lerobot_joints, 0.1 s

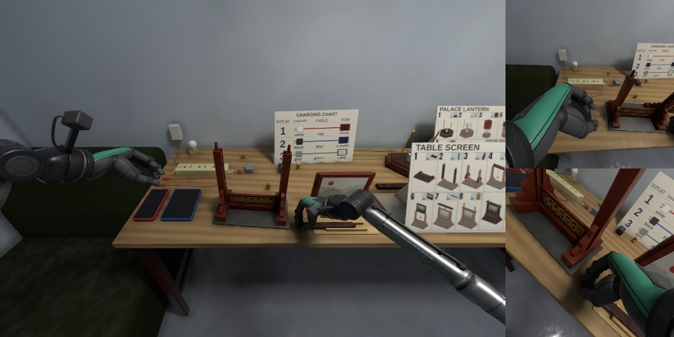R joints 32 47 -38 104 48 -56 24, 520 -166 827, -5 19 -98, 96 29 1, 15, tips 16 29 124, 24 59 125, 6 60 125, -11 43 56, -22 42 51. L joints 16 48 9 125 62 -76 54, 490 244 1051, 16 -61 -77, -97 -25 0, 20, tips 15 -29 124, 24 -65 126, 6 -64 125, -10 -40 66, -22 -39 59. Torso joints 265. Base. Head 0 30. Camera 136 0 1335, 81 0 -59, 0 -100 0
{"right_j1.pos": 31.9, "right_j2.pos": 46.6, "right_j3.pos": -38.1, "right_j4.pos": 103.7, "right_j5.pos": 48.3, "right_j6.pos": -56.5, "right_j7.pos": 24.1, "right_grip.pos": 15, "right_thumb_x.pos": 15.6, "right_thumb_y.pos": 29.4, "right_thumb_z.pos": 124.5, "right_index_x.pos": 23.7, "right_index_y.pos": 58.7, "right_index_z.pos": 125.5, "right_middle_x.pos": 5.9, "right_middle_y.pos": 59.8, "right_middle_z.pos": 125.2, "right_ring_x.pos": -10.6, "right_ring_y.pos": 43.2, "right_ring_z.pos": 55.7, "right_little_x.pos": -22.0, "right_little_y.pos": 41.6, "right_little_z.pos": 50.9, "left_j1.pos": 16.2, "left_j2.pos": 48.3, "left_j3.pos": 8.8, "left_j4.pos": 125.2, "left_j5.pos": 61.6, "left_j6.pos": -75.9, "left_j7.pos": 54.0, "left_grip.pos": 21, "left_thumb_x.pos": 14.8, "left_thumb_y.pos": -29.5, "left_thumb_z.pos": 124.3, "left_index_x.pos": 23.6, "left_index_y.pos": -64.6, "left_index_z.pos": 125.7, "left_middle_x.pos": 6.2, "left_middle_y.pos": -64.3, "left_middle_z.pos": 125.5, "left_ring_x.pos": -9.9, "left_ring_y.pos": -40.5, "left_ring_z.pos": 66.0, "left_little_x.pos": -21.6, "left_little_y.pos": -39.5, "left_little_z.pos": 59.4, "t1.pos": 265.5, "forward.pos": 0.0, "left.pos": 0.0, "turn_left.pos": 0.0, "pan.pos": 0.0, "tilt.pos": 30.0}

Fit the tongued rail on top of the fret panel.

{"right_j1.pos": 31.6, "right_j2.pos": 46.9, "right_j3.pos": -37.8, "right_j4.pos": 103.7, "right_j5.pos": 48.3, "right_j6.pos": -56.3, "right_j7.pos": 24.3, "right_grip.pos": 18, "right_thumb_x.pos": 15.6, "right_thumb_y.pos": 28.0, "right_thumb_z.pos": 124.4, "right_index_x.pos": 23.7, "right_index_y.pos": 60.6, "right_index_z.pos": 125.4, "right_middle_x.pos": 5.8, "right_middle_y.pos": 60.9, "right_middle_z.pos": 125.0, "right_ring_x.pos": -10.3, "right_ring_y.pos": 42.7, "right_ring_z.pos": 55.8, "right_little_x.pos": -21.4, "right_little_y.pos": 41.1, "right_little_z.pos": 51.2, "left_j1.pos": 16.2, "left_j2.pos": 48.3, "left_j3.pos": 8.7, "left_j4.pos": 125.2, "left_j5.pos": 61.6, "left_j6.pos": -75.9, "left_j7.pos": 54.1, "left_grip.pos": 21, "left_thumb_x.pos": 14.9, "left_thumb_y.pos": -28.9, "left_thumb_z.pos": 124.3, "left_index_x.pos": 23.7, "left_index_y.pos": -64.4, "left_index_z.pos": 125.7, "left_middle_x.pos": 6.2, "left_middle_y.pos": -64.0, "left_middle_z.pos": 125.4, "left_ring_x.pos": -9.9, "left_ring_y.pos": -40.5, "left_ring_z.pos": 66.2, "left_little_x.pos": -21.5, "left_little_y.pos": -39.1, "left_little_z.pos": 59.0, "t1.pos": 265.5, "forward.pos": -0.1, "left.pos": 0.0, "turn_left.pos": 0.0, "pan.pos": -0.1, "tilt.pos": 30.0}
